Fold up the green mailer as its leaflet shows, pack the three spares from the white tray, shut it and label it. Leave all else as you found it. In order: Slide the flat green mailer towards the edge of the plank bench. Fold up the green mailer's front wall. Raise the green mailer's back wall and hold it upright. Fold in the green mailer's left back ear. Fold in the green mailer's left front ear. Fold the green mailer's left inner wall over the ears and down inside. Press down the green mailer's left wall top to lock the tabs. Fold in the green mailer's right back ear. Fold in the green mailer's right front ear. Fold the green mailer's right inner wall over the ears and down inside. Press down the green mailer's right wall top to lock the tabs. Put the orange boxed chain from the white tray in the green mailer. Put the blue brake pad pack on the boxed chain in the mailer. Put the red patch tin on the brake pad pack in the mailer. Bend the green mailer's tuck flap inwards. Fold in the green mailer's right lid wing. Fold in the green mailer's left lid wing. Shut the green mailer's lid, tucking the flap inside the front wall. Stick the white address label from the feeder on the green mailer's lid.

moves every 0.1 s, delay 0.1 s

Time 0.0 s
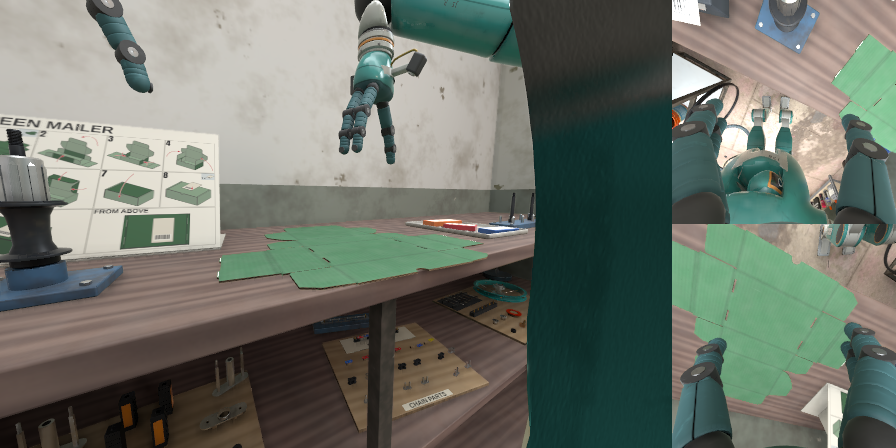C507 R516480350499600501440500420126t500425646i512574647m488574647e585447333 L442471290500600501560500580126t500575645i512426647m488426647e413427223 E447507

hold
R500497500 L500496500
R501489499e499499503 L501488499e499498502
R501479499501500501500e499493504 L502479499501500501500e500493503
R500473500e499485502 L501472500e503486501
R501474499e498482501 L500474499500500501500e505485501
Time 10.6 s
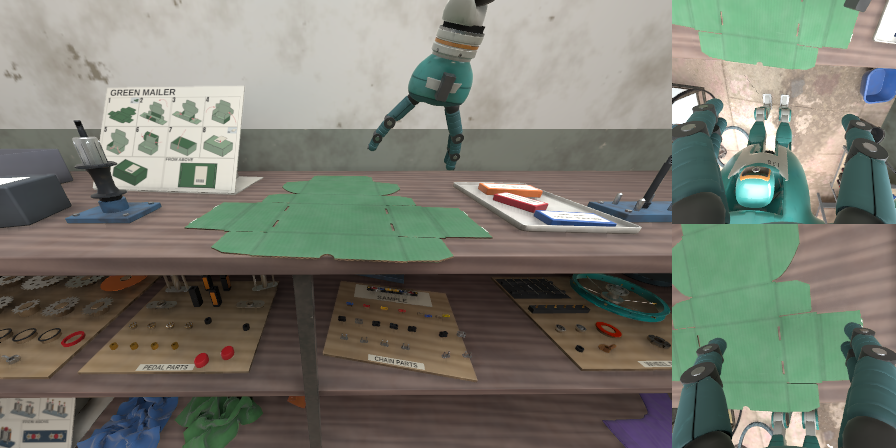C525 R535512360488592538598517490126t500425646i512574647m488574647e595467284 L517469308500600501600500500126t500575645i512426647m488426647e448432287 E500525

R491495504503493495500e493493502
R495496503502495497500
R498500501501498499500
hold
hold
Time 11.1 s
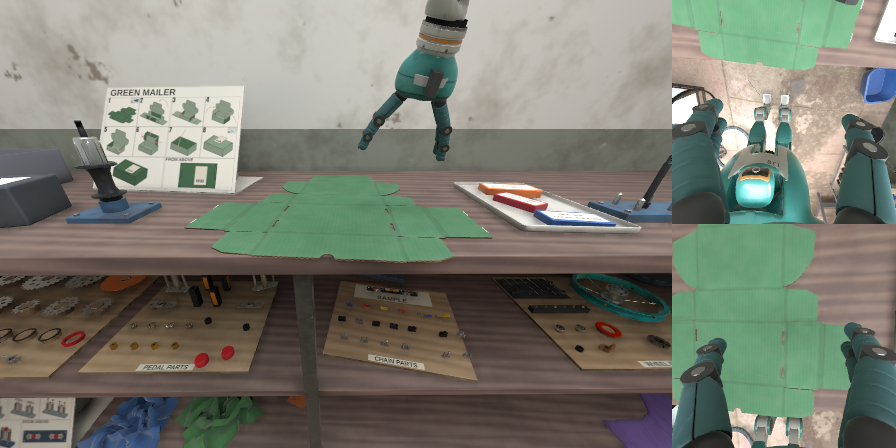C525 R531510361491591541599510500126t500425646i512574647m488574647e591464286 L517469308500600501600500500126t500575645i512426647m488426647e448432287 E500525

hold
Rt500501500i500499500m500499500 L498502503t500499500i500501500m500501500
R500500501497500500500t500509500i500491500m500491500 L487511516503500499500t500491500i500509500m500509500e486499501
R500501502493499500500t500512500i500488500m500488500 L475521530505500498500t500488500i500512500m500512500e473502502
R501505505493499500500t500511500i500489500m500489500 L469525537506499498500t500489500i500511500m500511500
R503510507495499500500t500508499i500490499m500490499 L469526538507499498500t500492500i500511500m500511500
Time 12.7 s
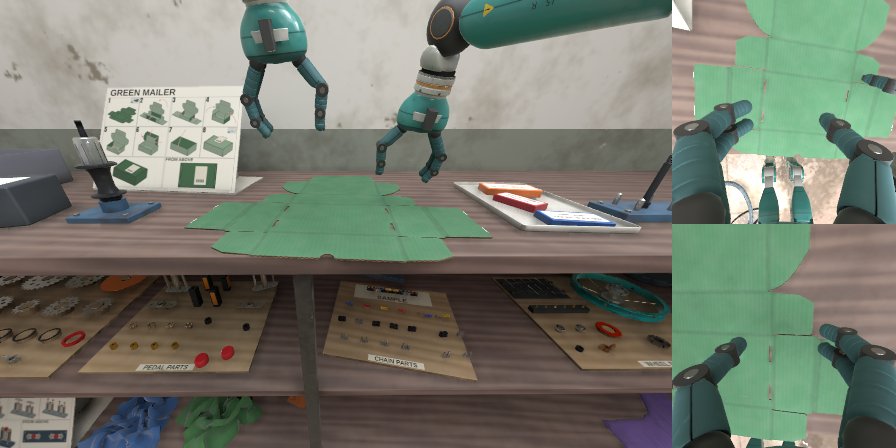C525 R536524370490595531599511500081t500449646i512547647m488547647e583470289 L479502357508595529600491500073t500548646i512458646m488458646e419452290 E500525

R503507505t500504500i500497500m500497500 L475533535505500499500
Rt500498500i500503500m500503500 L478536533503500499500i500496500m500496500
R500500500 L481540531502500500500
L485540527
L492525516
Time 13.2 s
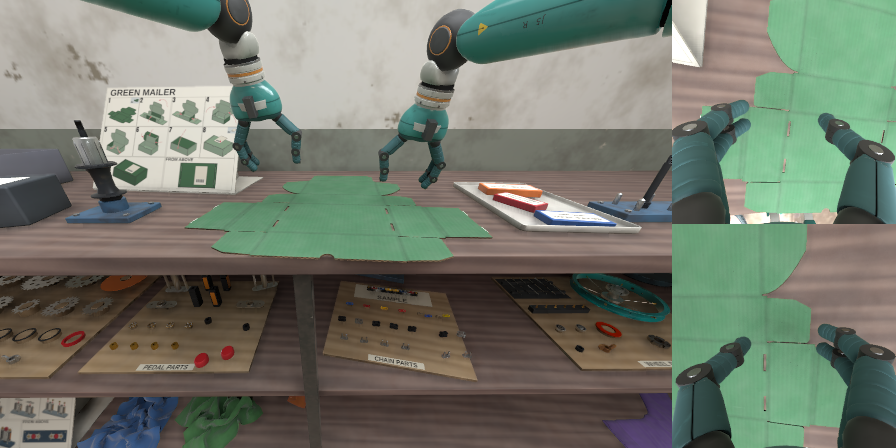C525 R538527372490594531599511500075t500453646i512546647m488546647e582472290 L465521376510593535599489500077t500548645i512454647m488454647e421465291 E500525

L498508505
hold
hold
R503513507500499500500 L497515507506498500500
R506525513 L495528513511497500500
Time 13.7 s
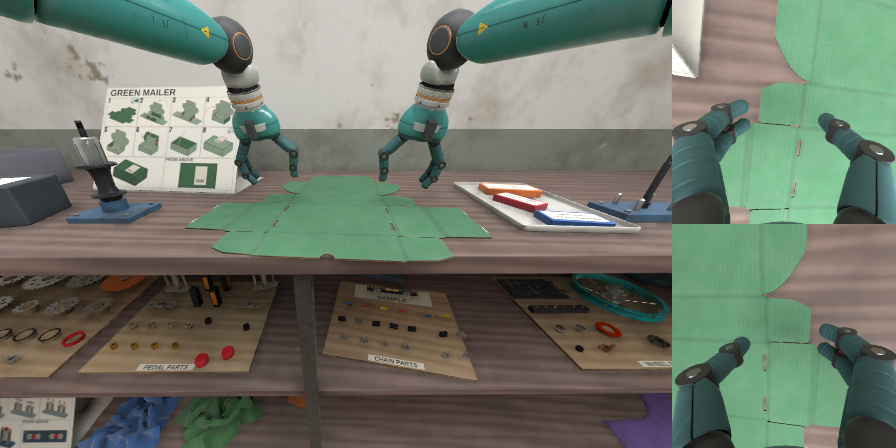C525 R538527372490594531599511500077t500453646i512546647m488546647e582472290 L463527380510593536599490500077t500548645i512454647m488454647e424469292 E500525

R504525509502499500500 L496528509508498500500
R501515503505500500500 L499517504
R501511499505501500500 L501511500
R501509499 L501509499
R500506500500500500500 L500509499
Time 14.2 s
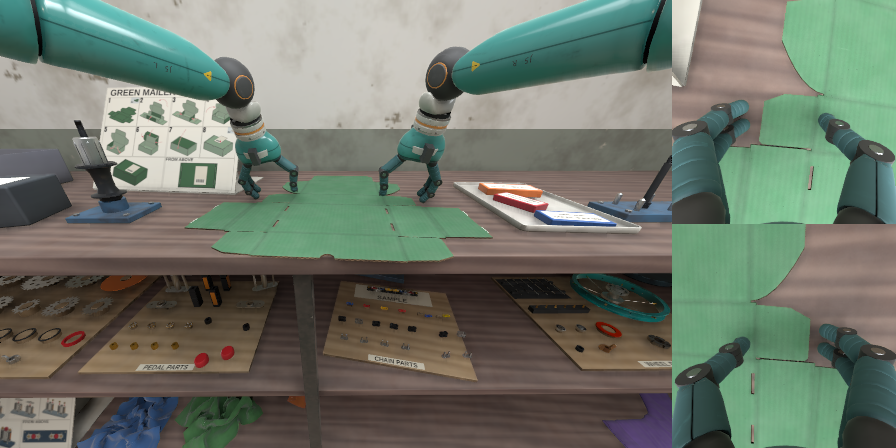C525 R539537376490593536599511501077t500453646i512546647m488546647e581478289 L462538384508588546599490501077t500548645i512454647m488453646e423475292 E500525

Rm500501500
hold
hold
R496504495497500501500m500501501 L504505492496500498500
R491502488494500501500 L507502484493499498500
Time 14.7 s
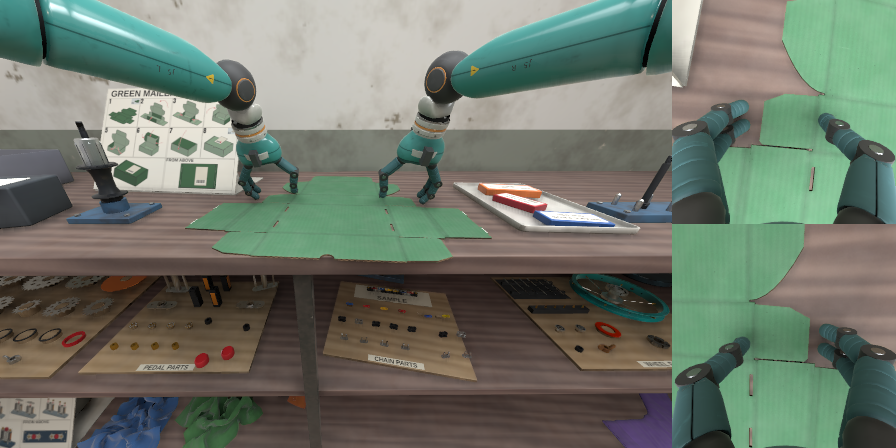C525 R539538376491593536600510501077t500453646i512546647m488546646e580478290 L462538384507588547600491501077t500548645i512454647m488454646e424475292 E500525

R490502480495500501500m500501501 L504501474491493496500
R493502474 L498501468491487495500m500500501
R496502470m500499501 L495501465491485495500
R496502469m500498501 L495501465491484495500m500499501
R496502471 L494501470494483495500
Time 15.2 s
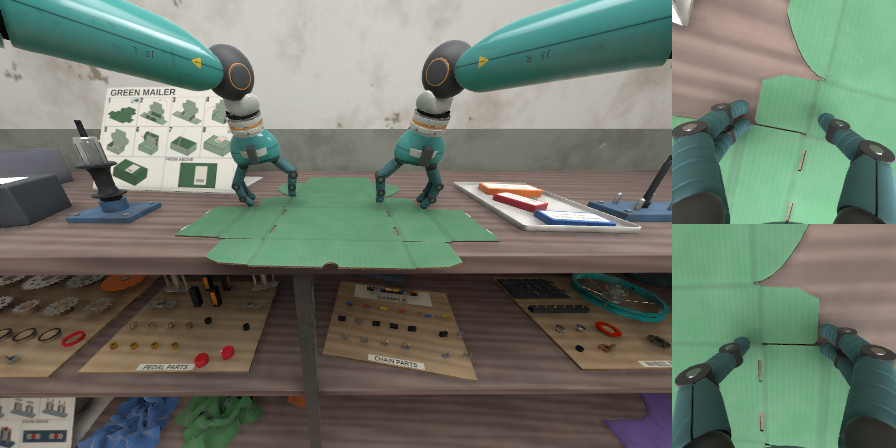C525 R536537365491594532600509501078t500453646i512546647m488549646e587477288 L462538371506593535598488517077t500548645i512454647m488453647e416472290 E500525

R497503472m500497501 L494501475497482495500m500500501
R497503472 L493502477498481496500
R497503474m500496500 L493502478498481496500
R497503483m500495500 L494502478498481496500
L494502479499482496500
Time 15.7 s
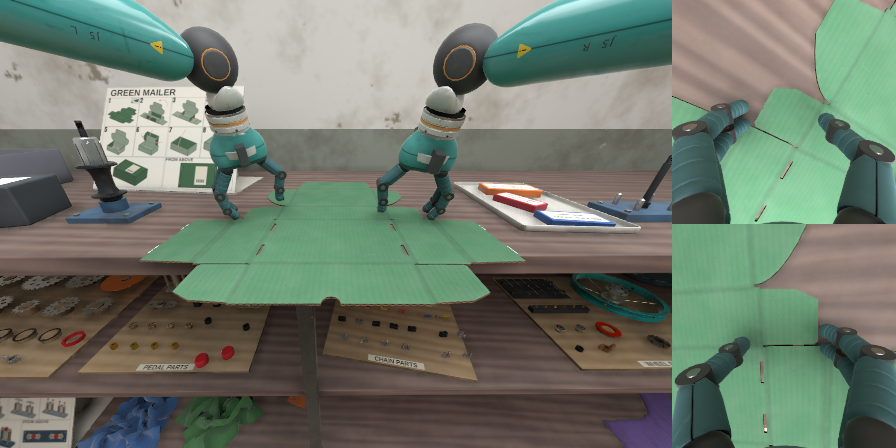C525 R534537351491594532600509501078t500453646i512546647m488549647e596476284 L459537357502595532586482548077t500548645i512454647m488453647e406469286 E500525

R499502497m500495500 L496502486499489498500m500499500
R499500497 L499500493499496499500
R499490500499500501500m500495500 L500489499
R498480503t500495500i500505500m500500501 L500479500
R491482497497499499500t500486500i500514500m500512501 L503481481e491485494
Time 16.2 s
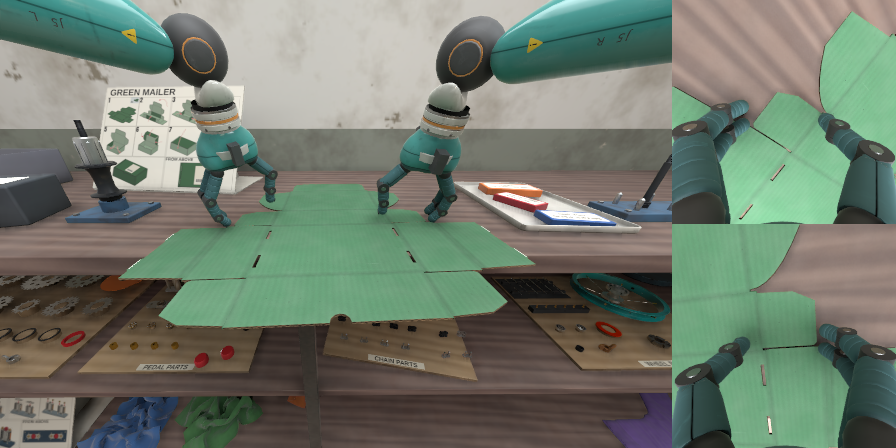C525 R533536349490595531600510501077t500453646i512546647m488547647e597475283 L457535351500595531576480562077t500548645i512454647m488452647e402468284 E500525

R483495488493499498500t500482500i500517500m500518500 L506493458m500501499e483488490
R478501484491499497500m500515499 L507498448500499500500
R477502484491499497500 L508499447499498499500
R478499485492499497500 L512497449500494497500
R478501484492499497500 L517500450500488496500
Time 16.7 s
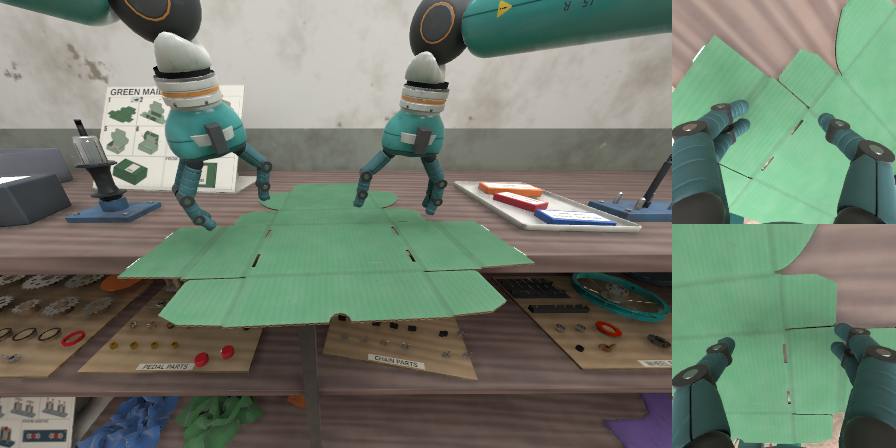C525 R525531343493598520600507502112t500435646i512564647m488563647e589473287 L460529331501595532575479563077t500548645i512454647m488453646e394462279 E500525

R478502484492498497500t500501500 L521501454500482494500
R479502484492498497500 L524502460500478491500
R479501485492499497500 L525503466501476490500e514509509
R479503486492499497500 L524503470501476490500e518510511
R487511491 L524503472501476490500e521513512
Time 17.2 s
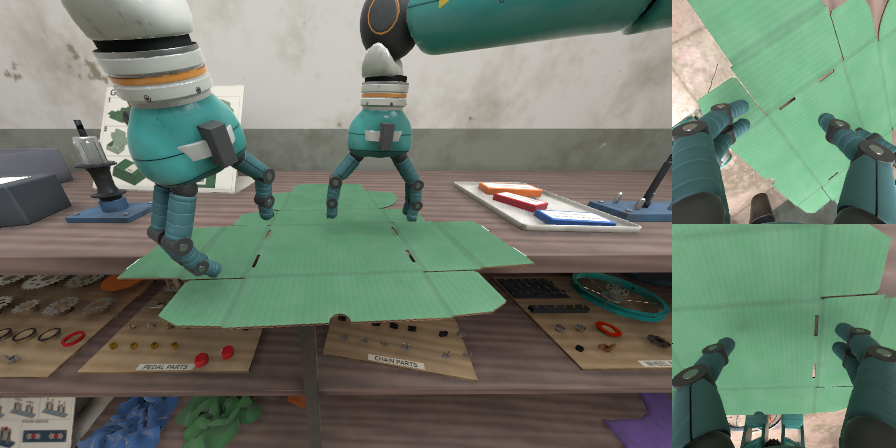C525 R513532334498600505600501504112t500435646i512564647m488564647e577473291 L472530308502594534546469583077t500548645i512454647m488453646e397466281 E500525

R496519496 L524504472500475490500e524516513
R501518500500500500500 L525502473501475490500e528517512
R501515500 L523503474501477491500
R500508500 L514502484500486495500
L504501495500495498500
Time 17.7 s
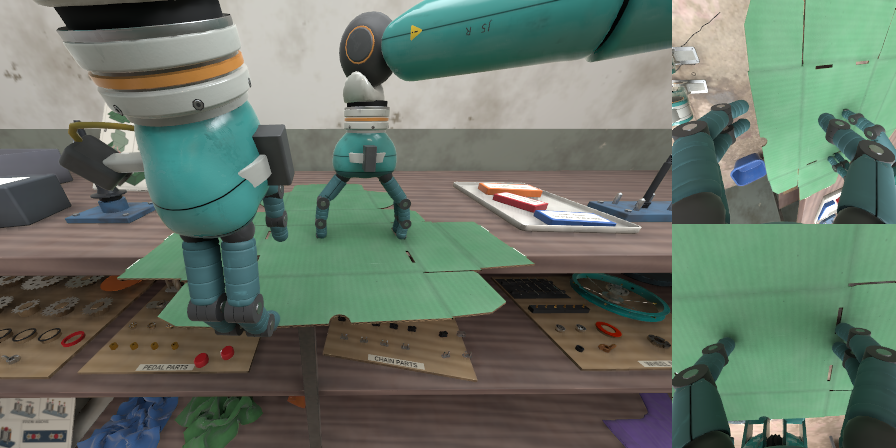C525 R510539332500600500600500505112t500435646i512564647m488564647e573477291 L485531293504593538499462593077t500548645i512454647m488453646e410474287 E500525

R500504500499500499500t500500499
hold
hold
Rt500499500i500499500
hold
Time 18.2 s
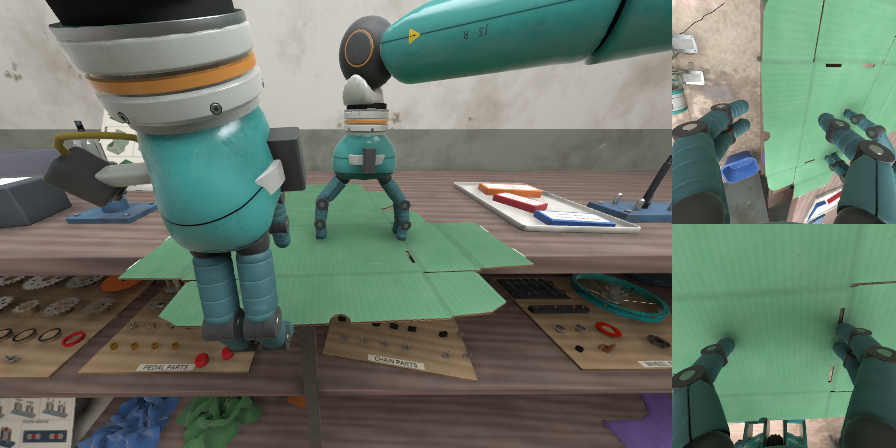C525 R510540332500600500600500505112t500435645i512565647m488564646e572477291 L486532291504592538495462592077t500548645i512454647m488453646e411475288 E500525

R500504500 L500508501
R501506501500500499500 L501522502
R501508501500500498500 L501530507
R502510502500500497500i500498499 L500528514
R502511502t500500501i500498500 L499516520
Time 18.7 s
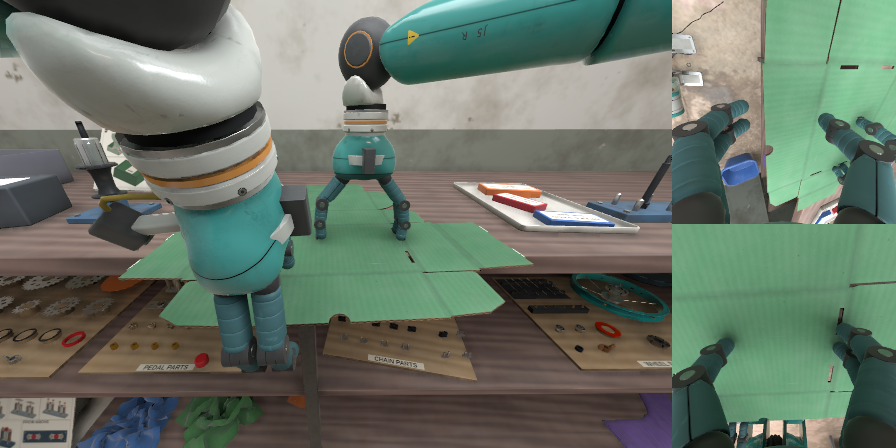C525 R510540332501600500600499505113t500434645i512564647m488564646e572477292 L486541294503592538495462592077t500548645i512454647m488453646e411481287 E500525

R501511502500500497500i500499500 L498500524e496492500
L498485522
R501511501 L499473513
Rt500501501 L499468511
L499467515
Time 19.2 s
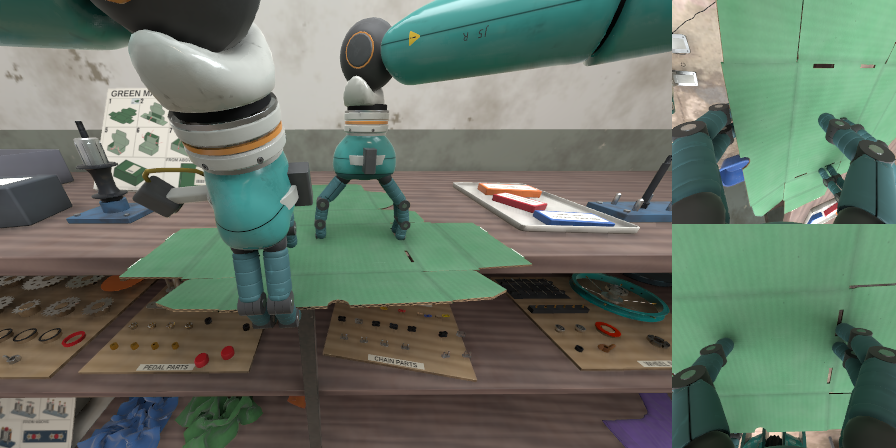C525 R510540333500600500600500506113t500434645i512564646m488564647e572477292 L486536302503592538495462593079t500548645i512452647m488451646e409477287 E500525

Rt500502501 L499471522i500502500m500503501
L499477528
Ri500499501 L499485533i500504500m500505501
L498494536
L498503536i500507500m500507500e502498501
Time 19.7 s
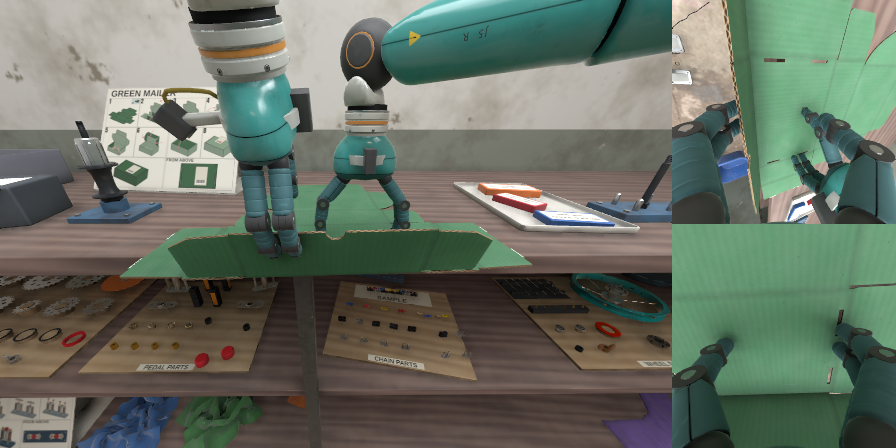C525 R510540333500600501600500505113t500434645i512564646m488564647e572477292 L485525315503593538495463593081t500548645i512449646m488449647e408469288 E500525

Rt500503501m500501500 L498512535i500507500m500507500e504502502
L498514527i500507500m500507500
L499508515
L499497503i500507500m500506500
L500488494i500508501
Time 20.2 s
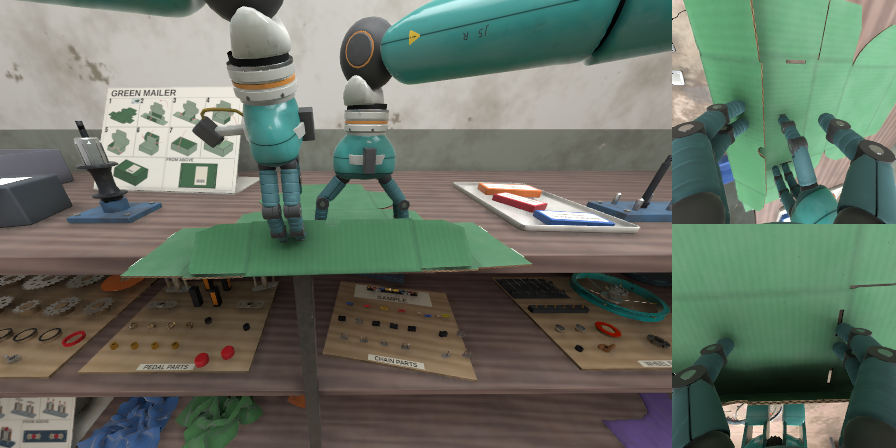C525 R510540333500600501600500505113t500434645i512564647m488564647e572477292 L484528326504593537495464593079t500548645i512451646m488452647e410470288 E500525

L500476492i500507501
L500464497
R502511500 L499471506497500501500t500504500i500499500m500497500
Rt500503502 L498497516490499502500i500496500m500494500
R504504500 L498516523485499502500i500493500m500493500
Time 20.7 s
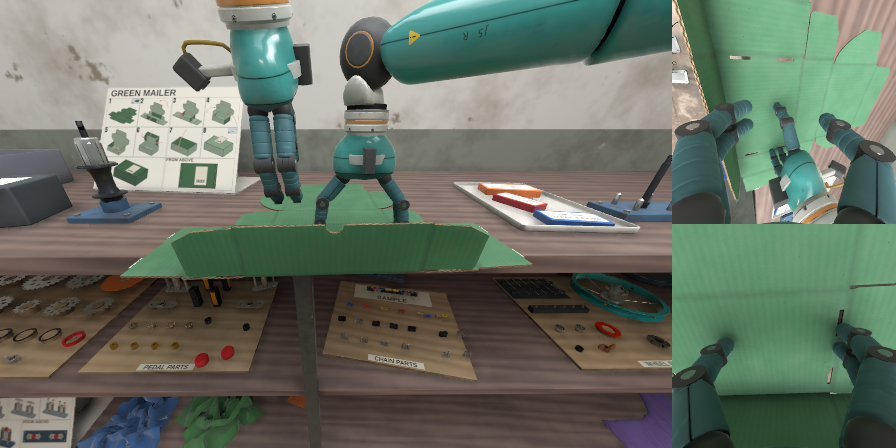C525 R510540333500600501600500505113t500434645i512564647m488564647e572477292 L484515326503594534495466594076t500550645i512456647m488456647e409463288 E500525

R506491500 L497522525483500502500i500494500m500495500
R514484502497507498500t500511500i500501500 L498526520483500502500m500497500
R523487505493518502500t500511499 L501534509483500501500
R531497507489527504500 L502532502487500500500
R532500508487530505500t500505499 L501518501
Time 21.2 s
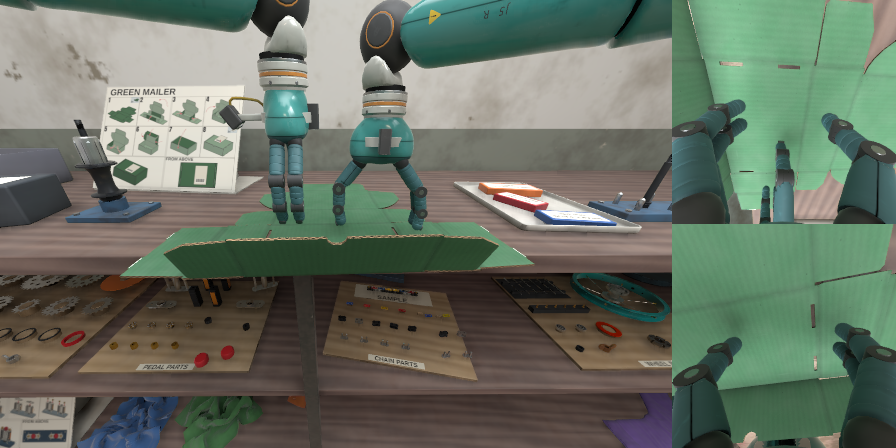C525 R517535334498600493599501487103t500444646i512564647m488564647e576474291 L484529334500600503495497600084t500552645i512450647m488450647e420470291 E500525

R530498508487530506500t500504500 L504506499499500500500
R528498507488530506500t500504500 L513504494499500500500
R528499508488529506500t500504500 L519506491
R528498509488529506500t500498500m500499500 L521506491499500500500
R525497510488529506500t500502501i500492501m500491501 L521507492
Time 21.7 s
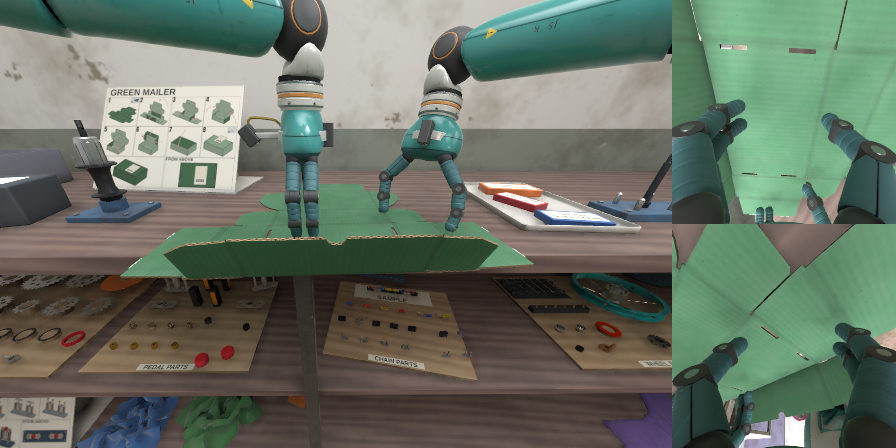C525 R533533338477594476576502435097t500450646i512564647m488564647e585477288 L489533331500600499495501600085t500552645i512450647m488450647e425473292 E500525

R524497511488530505500t500494500i500498500m500497500 L520506492499500500500
R524497512488530505500t500503500i500491500m500491500 L520506491498500499500
R524495513488529506500i500491499m500490499 L520507491
R523495514488529506500i500490499m500489499 L516510493498500500500
R522495515488529506500t500497500i500499500m500498500 L507514497497499500500
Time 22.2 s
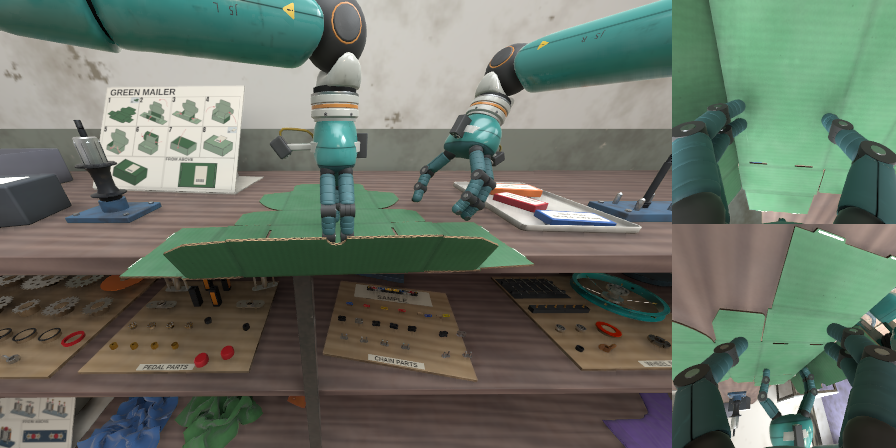C525 R546530344452584475530489405085t500451646i512553647m488552647e590479286 L501537326500600496495504600085t500552645i512450647m488450647e434475293 E500525

R517496512491523505500t500510500i500491501m500491501 L501513500497500500500
R508498506496511502500t500499499i500496500m500497500
Rt500500499
Rt500503500i500496500m500495500 Lt500502501
Rt500514499i500489499m500488499 L499506499498500500500
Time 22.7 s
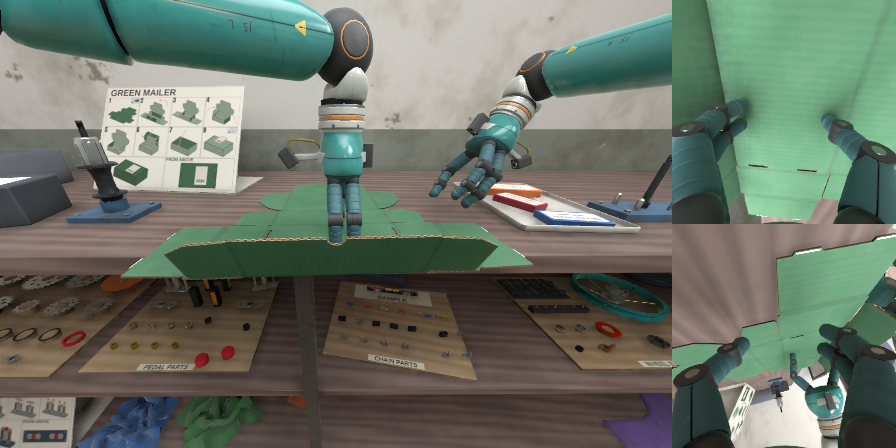C525 R551529348442579481505480402077t500452645i512546647m488546646e592479285 L502539326500600495495505600084t500551645i512450647m488450647e436477293 E500525

Rt500499500i500501500m500501500
L499506500t500502501
hold
Rm500504500
R500501502
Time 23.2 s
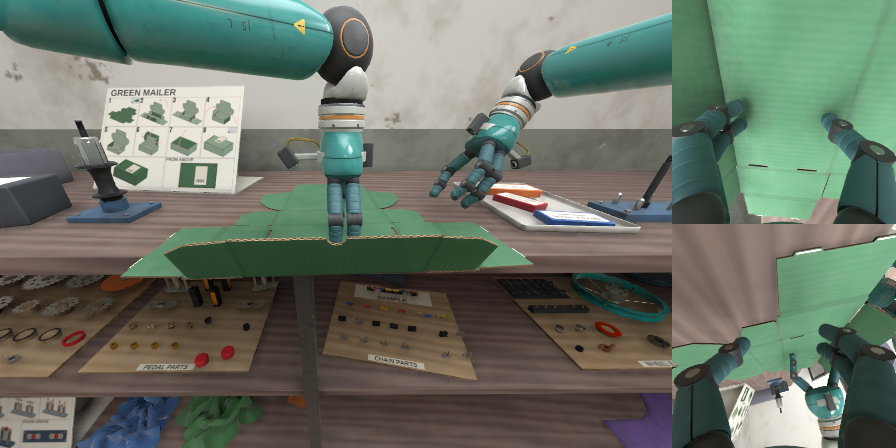C525 R551529348442579481505480402076t500453645i512546647m488546647e592479285 L502539326500600496495504600084t500551646i512450647m488450647e436477293 E500525

hold
Lt500503500
hold
hold
R499502501499500501500 L497505499502501500500
R499505502498501502500 L495504498507501500500
